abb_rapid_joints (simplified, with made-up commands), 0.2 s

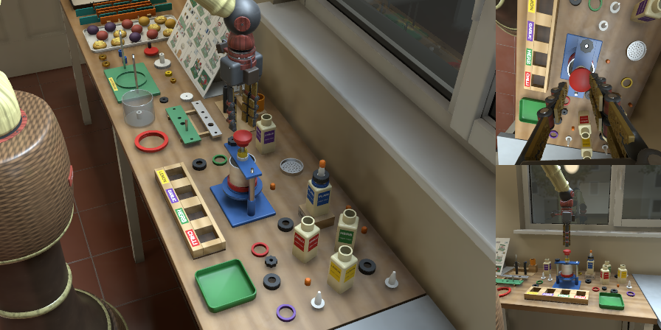R joints 6 22 24 82 0 51 53, 656 -67 1133, 0 0 -100, 86 51 -1, 36. Torso joints 378. Base. Camera 516 -1274 2001, 10 76 -64, 99 -12 1
MoveAbsJ [6.1,22.5,23.7,82.5,-0.2,51.3,53.3], v10, fine, tool0;
g_MoveTo 36.3;
Set_torso [377.5];
Set_base [0.0,0.0,0.0];

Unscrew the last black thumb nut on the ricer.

MoveAbsJ [5.0,21.9,23.9,83.0,-0.3,51.1,63.7], v80, fine, tool0;
Set_base [0.2,0.0,0.0];
